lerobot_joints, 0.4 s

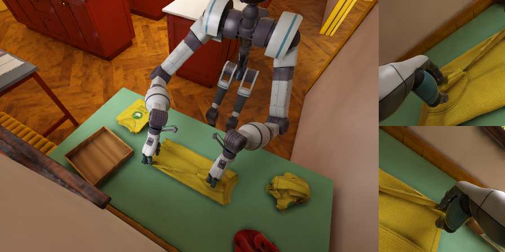R joints 62 30 -40 94 25 -76 37, 824 -168 36, 1 0 -100, 100 0 1, 35, tips 22 30 153, 30 86 155, 6 85 154. L joints 48 22 -23 105 15 -85 27, 760 174 42, 1 0 -100, -100 -1 -1, 38, tips 21 -28 153, 30 -87 154, 6 -86 154. Torso joints 484. Base. Camera 1124 200 974, -51 -26 -82, -49 87 2
{"right_j1.pos": 61.8, "right_j2.pos": 30.3, "right_j3.pos": -40.2, "right_j4.pos": 93.6, "right_j5.pos": 24.9, "right_j6.pos": -75.6, "right_j7.pos": 37.3, "right_grip.pos": 29, "right_thumb_x.pos": 21.7, "right_thumb_y.pos": 30.2, "right_thumb_z.pos": 153.1, "right_index_x.pos": 29.8, "right_index_y.pos": 85.9, "right_index_z.pos": 154.8, "right_middle_x.pos": 5.7, "right_middle_y.pos": 84.6, "right_middle_z.pos": 154.1, "left_j1.pos": 48.1, "left_j2.pos": 22.1, "left_j3.pos": -22.7, "left_j4.pos": 104.6, "left_j5.pos": 15.1, "left_j6.pos": -84.9, "left_j7.pos": 26.6, "left_grip.pos": 32, "left_thumb_x.pos": 20.9, "left_thumb_y.pos": -28.5, "left_thumb_z.pos": 153.3, "left_index_x.pos": 29.9, "left_index_y.pos": -87.4, "left_index_z.pos": 154.3, "left_middle_x.pos": 6.0, "left_middle_y.pos": -86.4, "left_middle_z.pos": 154.3, "t1.pos": 484.5, "forward.pos": 0.0, "left.pos": 0.0, "turn_left.pos": 0.0}

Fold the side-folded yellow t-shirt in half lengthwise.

{"right_j1.pos": 60.8, "right_j2.pos": 31.4, "right_j3.pos": -40.7, "right_j4.pos": 95.6, "right_j5.pos": 24.9, "right_j6.pos": -76.0, "right_j7.pos": 38.5, "right_grip.pos": 33, "right_thumb_x.pos": 21.8, "right_thumb_y.pos": 28.8, "right_thumb_z.pos": 153.1, "right_index_x.pos": 29.6, "right_index_y.pos": 87.2, "right_index_z.pos": 154.8, "right_middle_x.pos": 5.6, "right_middle_y.pos": 88.2, "right_middle_z.pos": 154.2, "left_j1.pos": 46.7, "left_j2.pos": 22.6, "left_j3.pos": -22.5, "left_j4.pos": 106.6, "left_j5.pos": 14.9, "left_j6.pos": -85.6, "left_j7.pos": 27.2, "left_grip.pos": 33, "left_thumb_x.pos": 21.2, "left_thumb_y.pos": -28.4, "left_thumb_z.pos": 153.2, "left_index_x.pos": 29.8, "left_index_y.pos": -87.4, "left_index_z.pos": 154.4, "left_middle_x.pos": 6.0, "left_middle_y.pos": -87.8, "left_middle_z.pos": 154.3, "t1.pos": 485.2, "forward.pos": 0.0, "left.pos": 0.2, "turn_left.pos": 0.0}
